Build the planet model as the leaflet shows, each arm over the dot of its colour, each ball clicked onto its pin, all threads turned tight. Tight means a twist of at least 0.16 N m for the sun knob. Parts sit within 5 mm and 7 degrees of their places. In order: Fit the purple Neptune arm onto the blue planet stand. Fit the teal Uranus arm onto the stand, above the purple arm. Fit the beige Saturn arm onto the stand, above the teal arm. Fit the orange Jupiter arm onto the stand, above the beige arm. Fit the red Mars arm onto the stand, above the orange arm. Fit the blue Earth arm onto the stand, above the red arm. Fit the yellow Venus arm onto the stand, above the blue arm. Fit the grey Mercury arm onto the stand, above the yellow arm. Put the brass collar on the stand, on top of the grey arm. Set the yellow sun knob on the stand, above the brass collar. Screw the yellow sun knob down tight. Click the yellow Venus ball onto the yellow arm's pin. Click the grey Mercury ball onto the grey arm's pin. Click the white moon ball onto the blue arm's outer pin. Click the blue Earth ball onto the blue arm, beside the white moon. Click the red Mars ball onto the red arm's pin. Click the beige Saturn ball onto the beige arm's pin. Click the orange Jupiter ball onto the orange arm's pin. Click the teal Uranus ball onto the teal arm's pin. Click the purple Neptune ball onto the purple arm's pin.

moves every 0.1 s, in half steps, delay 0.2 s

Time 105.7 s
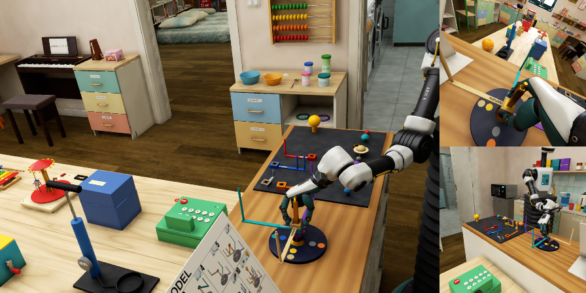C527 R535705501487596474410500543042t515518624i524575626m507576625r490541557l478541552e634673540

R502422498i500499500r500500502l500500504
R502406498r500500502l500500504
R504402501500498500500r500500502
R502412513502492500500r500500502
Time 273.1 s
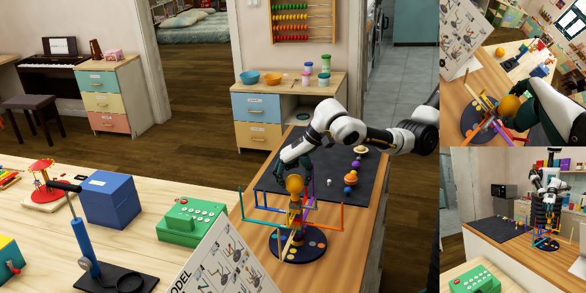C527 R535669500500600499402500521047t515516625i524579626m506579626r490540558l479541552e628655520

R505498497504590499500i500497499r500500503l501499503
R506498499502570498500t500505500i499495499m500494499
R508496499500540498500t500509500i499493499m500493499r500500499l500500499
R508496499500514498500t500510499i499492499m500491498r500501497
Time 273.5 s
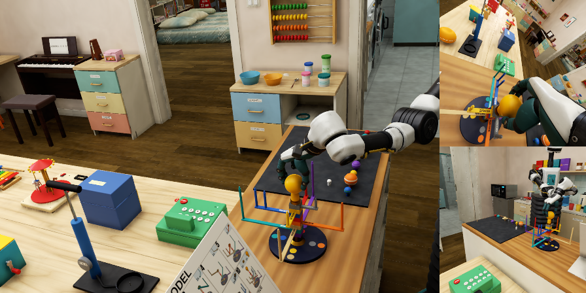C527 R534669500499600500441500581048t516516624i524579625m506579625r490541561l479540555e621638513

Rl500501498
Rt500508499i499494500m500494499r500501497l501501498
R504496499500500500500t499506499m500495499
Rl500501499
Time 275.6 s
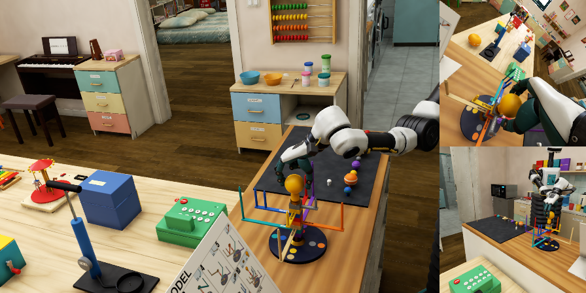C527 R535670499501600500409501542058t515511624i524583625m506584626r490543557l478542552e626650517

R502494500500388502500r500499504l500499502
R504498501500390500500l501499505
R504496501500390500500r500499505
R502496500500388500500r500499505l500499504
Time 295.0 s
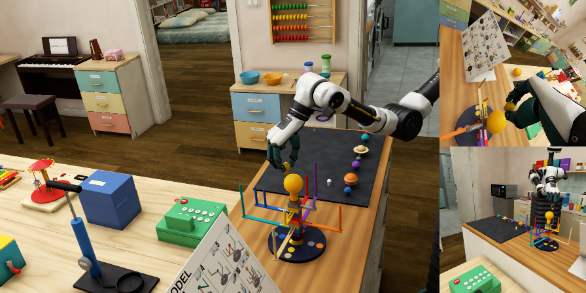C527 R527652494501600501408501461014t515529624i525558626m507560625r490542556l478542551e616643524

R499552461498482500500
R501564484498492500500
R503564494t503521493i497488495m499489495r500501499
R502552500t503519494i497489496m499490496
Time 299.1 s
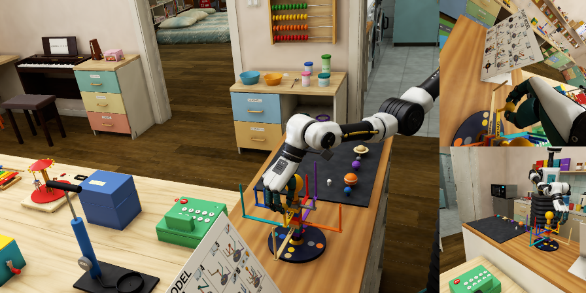C527 R523677483502600506418505443014t515528624i525557626m507558624r490543555l478542551e615636521

R504532499502500498500t503528490
hold
R504528501
R506514503498500498500
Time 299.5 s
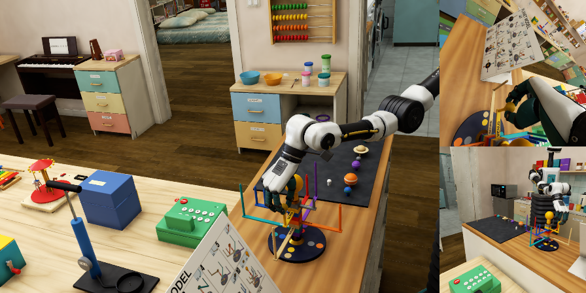C527 R523677483502600507418506443014t515528624i525556625m505558624r490543555l478542551e615635521

R505498505496500499500
R505490505494500501500
R507484505493500503500
hold
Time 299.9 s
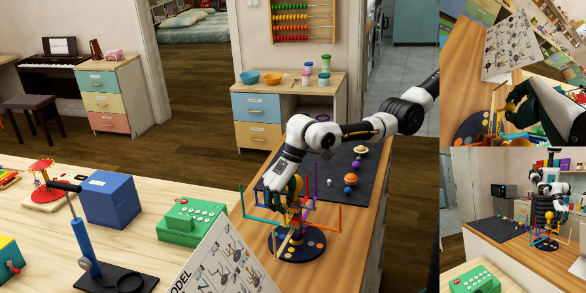C527 R524677483502600506418505443014t514529624i525557625m505558624r490543555l478542551e615637521

R508488501497500504500
hold
hold
hold
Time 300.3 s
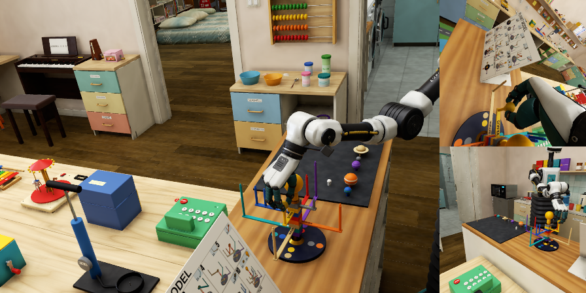C527 R524675484500600503418502443014t515529624i525557625m505558625r490543555l478542551e617642522

hold
hold
R502494498
R502494498
hold
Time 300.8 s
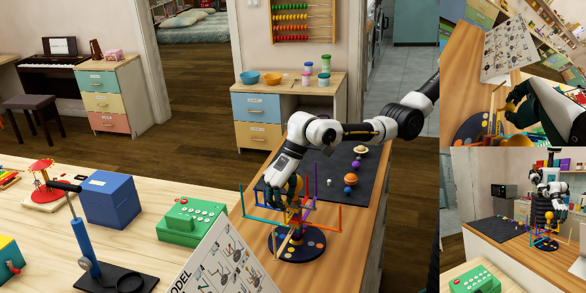C527 R524675484500600502418502443014t515528624i525557625m505558625r490543555l478542551e617641522

hold
R502492498t501514496i498493497m500494497
Rt500501500i500499500m500499500
R502492498500500500500t500498500i500502500m500502500
R504492499t500497500i500504500m500504500
R504492499t501492500i500514500m500512500r500499502l500499501
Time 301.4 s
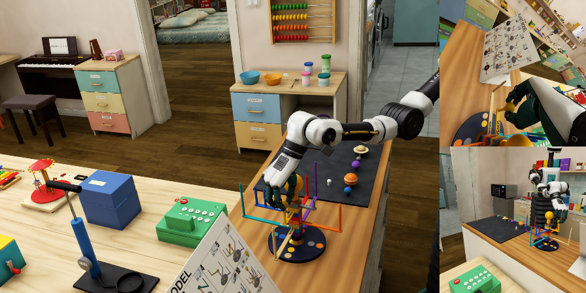C527 R524675484500600502418502443017t514526624i525557626m505559625r490543555l478542551e616641522

R504492499t501492500i499514500m500513500r500498506l501498505
R504484499t501497500m501509500r500499504l500499504
R504470501r500497504l501498504
R506444503t500502500r500499505l501499504
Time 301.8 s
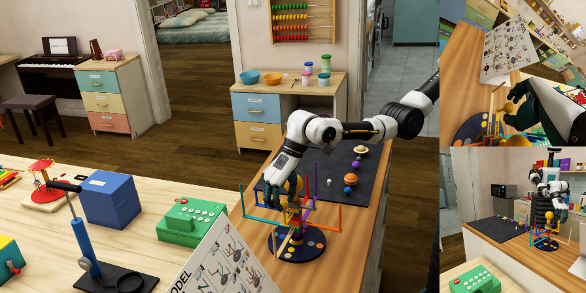C527 R524674483500600502418502443034t515520624i525569626m505569625r490542558l478541552e616641522

R507424507500502500500l501499504
R514416523502506500500
R524426545504510503500r500500502
R536442572506518503500l500500501
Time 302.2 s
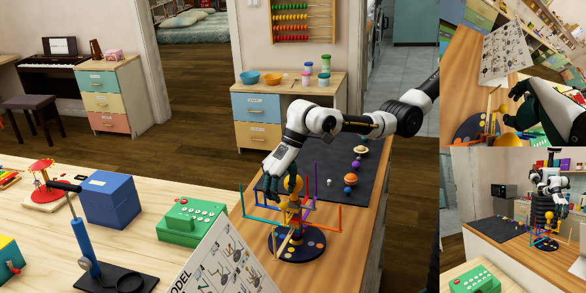C527 R524665484500600502418502443037t515521624i524573625m506573625r490540564l479539558e615638522

R546458594506522503500
R551478609508526503500
R552496613509528504500
R554512614510528502500
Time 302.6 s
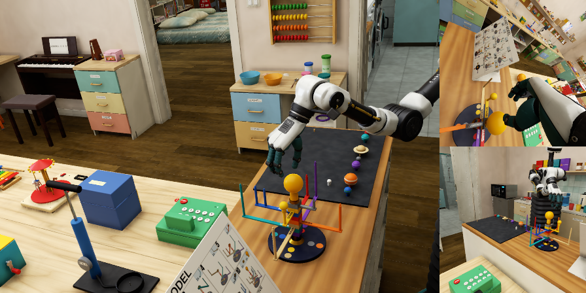C527 R530653497498600505412501452037t515521624i524573625m506573625r490540566l479539559e617644525

R553522611510526502500
R548534604510524502500
R542542591508522501500
R534546571506518499500
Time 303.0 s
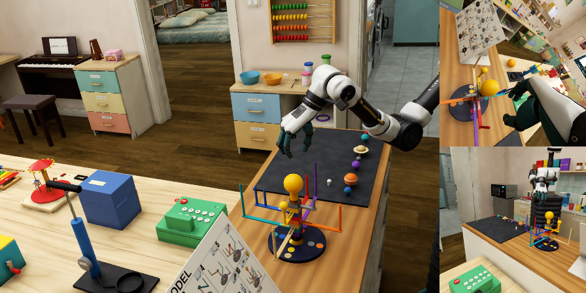C527 R541654520497599511405500470037t515521624i524573625m506573625r490540566l479539560e622658534

R525544551506514499500
R515534527
R508522510
R504510501
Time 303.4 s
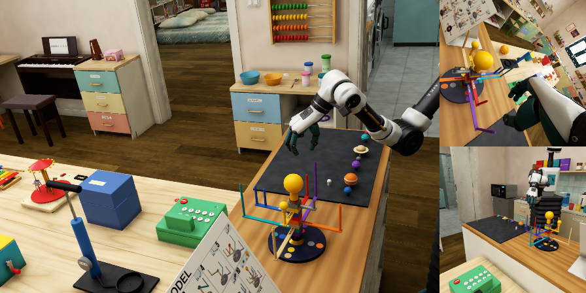C527 R548663536498599515402501482037t515521624i524573625m506573625r490540566l479539560e629668545

hold
hold
hold
B498502495
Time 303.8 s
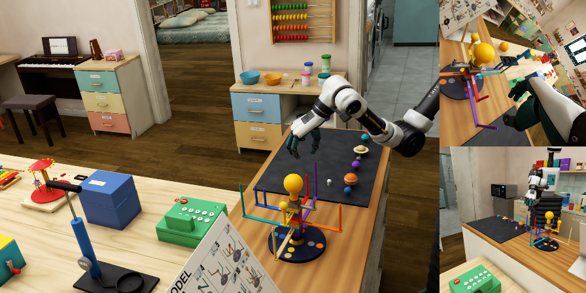C527 R548667537498599516401501483037t515521624i524573625m506573625r490540566l479539560e630670547

B493508481
B488516463
B484521452
B483521451
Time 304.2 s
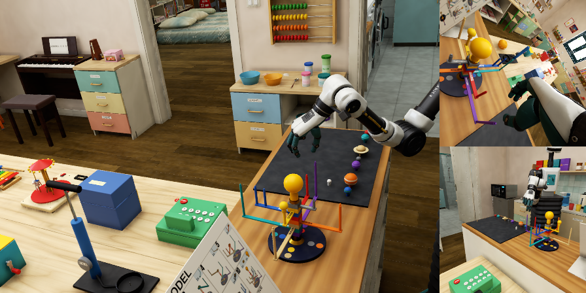C527 R550667542500599516401502487037t515521624i524573625m506573625r490540566l479539560e633670548

B487516462
B493508480
hold
hold
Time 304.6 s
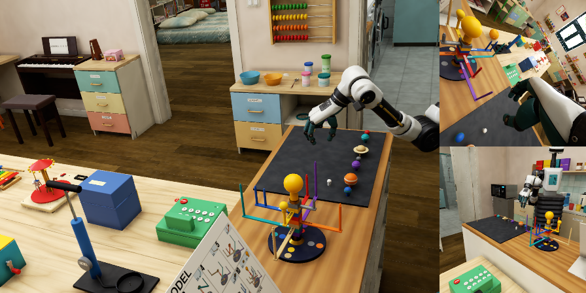C527 R566666555500599516400500500037t515521624i524573625m506573625r490540566l479539560e647670552

hold
hold
hold
hold
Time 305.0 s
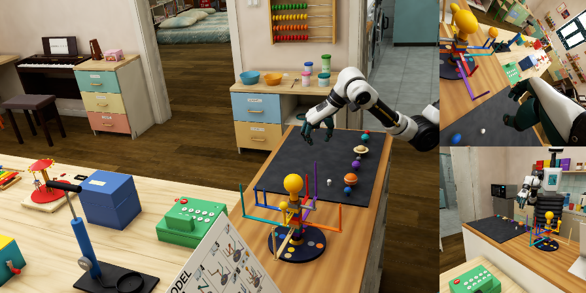C527 R563667557502599516400502500037t515521624i524573625m506573625r490540566l479539560e647670553

hold
hold
hold
hold
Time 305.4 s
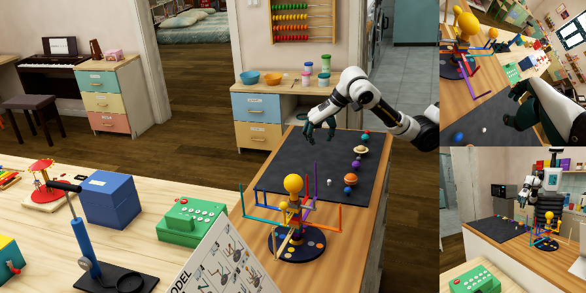C527 R565667556501599516400501500037t515521624i524573625m506573625r490540566l479539560e647670552

R513498506502502500500
R525500519502506500500
R543504540504512501500
R560510560506516501500
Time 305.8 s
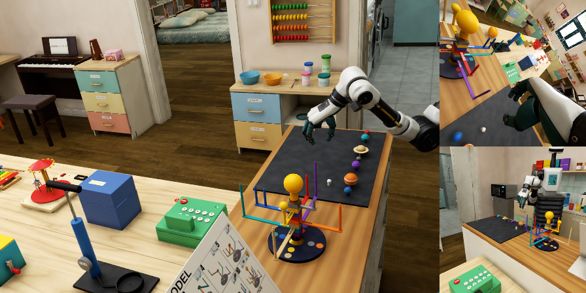C527 R565667557501599517400501501037t515521624i524573625m506573625r490540566l479539560e647670552

R575518577506520499500
R584526587506522499500
R587534589508524499500
R587540589508524499500
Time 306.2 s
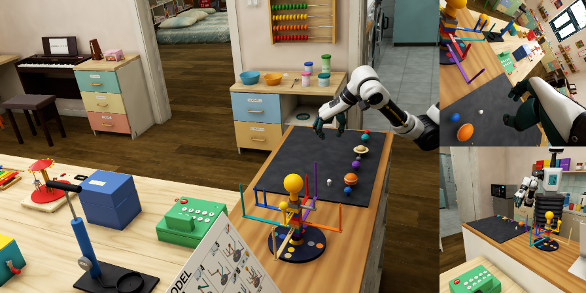C527 R578670570503598520401501513037t515521624i524573625m506573625r490540566l479539560e655676563

R586548585509524498500
R583556582509522498500
R575570577507520497500
R569580570507520497500
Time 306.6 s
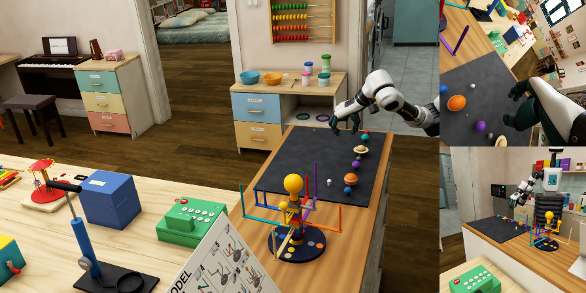C527 R596680588507597525404500529037t515521624i524573625m506573625r490540566l479539560e674678589

R557590557505516497500
R543594542504512499500
R526586525502508498500
R514576511
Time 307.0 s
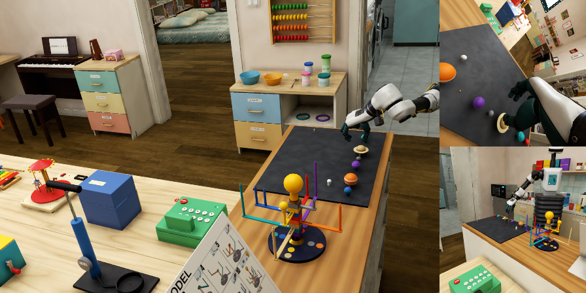C527 R609697602512595527408500540037t515521624i524573625m506573625r490540566l479539560e694666614

R504552503502502500500
R502532500
R500514498
hold
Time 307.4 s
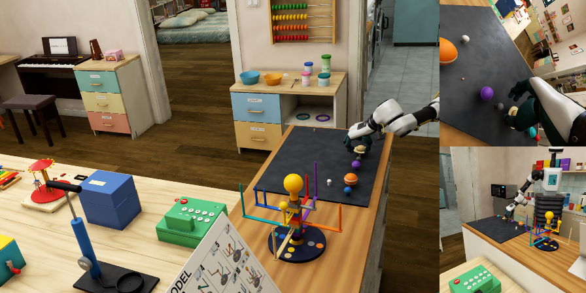C527 R612711605513595528410500543037t515521624i524573625m506573625r490540566l479539560e703671609

hold
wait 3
R496498497
R494500497
hold
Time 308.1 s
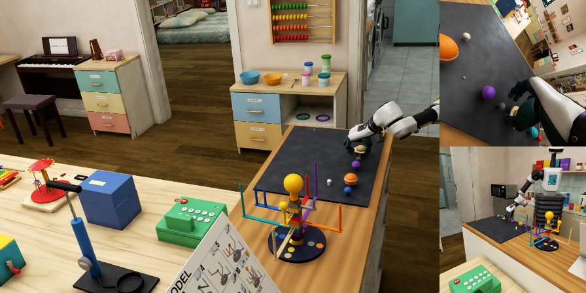C527 R612712605513595528410500543037t515521624i524573625m506573625r490540566l479539560e704671608

hold
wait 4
R500506498t500505500i500495500m500496500
R500514498
R500524498t500505500i500495500m500496500
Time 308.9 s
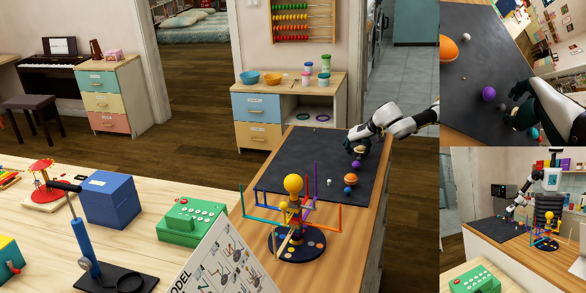C527 R612712605513595528410500543037t515521624i524573625m506573625r490540566l479539560e703672608

R500526498498500500500t500504500i500495500m500496500
R500520498t500504500i500495500m500496500
R500512498t500504500i500494500m500496500
Rt500504500i500494500m500496500
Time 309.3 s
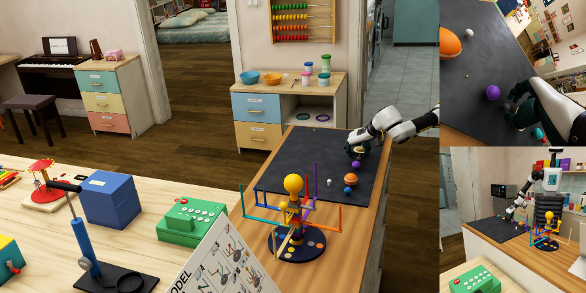C527 R612717605513595528410500543026t515526624i524567625m506568625r490540566l479539560e704673605

Rt500504500i500494500m500496500
R498498498t500504500i500494500m500496500
Rt499500500i499499500m500496501
Rm500496500
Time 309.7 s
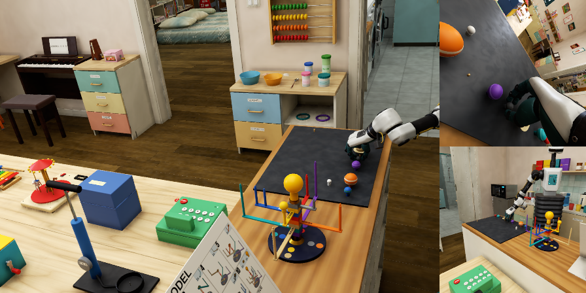C527 R612718605513595527410500543015t515531625i524560626m506563625r490540566l479539560e705674604

Rm500495500
R500498498t501502499i500498499m500499499
Rt501511497i499494498m500497498r500500499l500500499
Rt502519494i499491497m500494497r500500497l501500497
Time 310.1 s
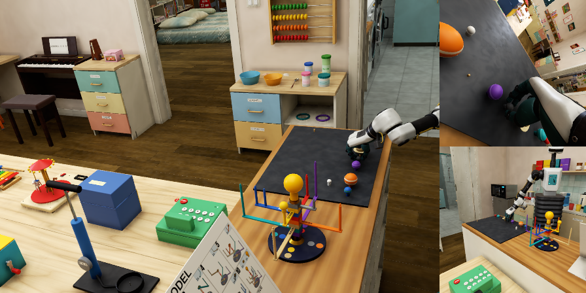C527 R612718605513595527410500543014t514530625i523559626m506558626r490540566l479539560e705674604

R500498498t502520494i498490497m500492497
Rt502517495r500500497l501501497
Rr500500497l501501497
Rm499492496
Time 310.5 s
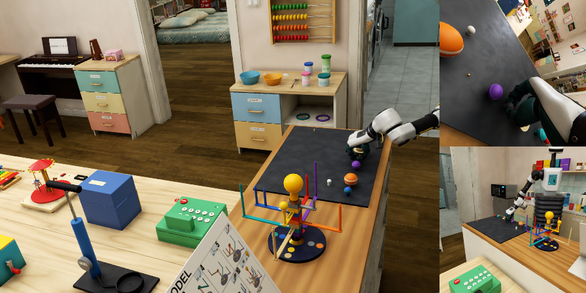C527 R612718605513595527410500543009t514534624i524558626m506558625r490540563l479539557e705674604

Rr500500497l500500498
hold
R502492498t503516495m500493497r500501497l500500498
R502480498
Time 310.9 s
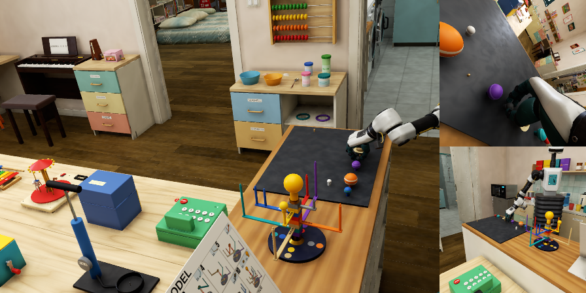C527 R612718605513595527410500543009t514533624i524558626m506557625r490540560l479540554e705674604

R499458494
R494432489500496500500r500501498l500501499
R485412473500486500500
R474404451500474500500
